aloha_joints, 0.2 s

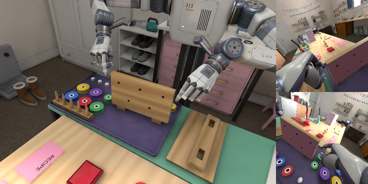R joints 79 77 -85 121 68 -41 46, 523 -257 140, 9 30 -95, 97 18 14, 0, tips 32 78 95, 29 110 121, 5 40 64, -10 38 59, -22 37 55. L joints 67 45 -71 117 36 -59 73, 577 67 154, 21 -37 -91, -96 12 -27, 0, tips 20 -42 98, 17 -62 128, 5 -44 88, -10 -40 66, -22 -39 60. Torso joints 645. Base. Camera 1086 122 535, -73 -31 -60, -43 90 6
[1.162, 0.785, -1.233, 2.045, 0.636, -1.028, 1.280, 0.00, 0.020, -0.042, 0.098, 0.017, -0.062, 0.128, 0.005, -0.044, 0.088, -0.010, -0.040, 0.066, -0.022, -0.039, 0.060, 1.385, 1.351, -1.491, 2.106, 1.179, -0.713, 0.797, 0.00, 0.032, 0.078, 0.095, 0.029, 0.110, 0.121, 0.005, 0.040, 0.064, -0.010, 0.038, 0.059, -0.022, 0.037, 0.055, 0.645, 0.000, 0.000, 0.000]

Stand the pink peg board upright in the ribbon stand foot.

[1.162, 0.785, -1.233, 2.044, 0.636, -1.028, 1.280, 0.89, 0.015, 0.008, 0.124, 0.022, -0.102, 0.125, 0.006, -0.098, 0.125, -0.010, -0.040, 0.066, -0.021, -0.038, 0.060, 1.385, 1.351, -1.491, 2.106, 1.179, -0.713, 0.797, 0.00, 0.033, 0.078, 0.095, 0.029, 0.110, 0.121, 0.005, 0.040, 0.064, -0.010, 0.038, 0.059, -0.022, 0.037, 0.055, 0.645, 0.000, 0.000, 0.000]
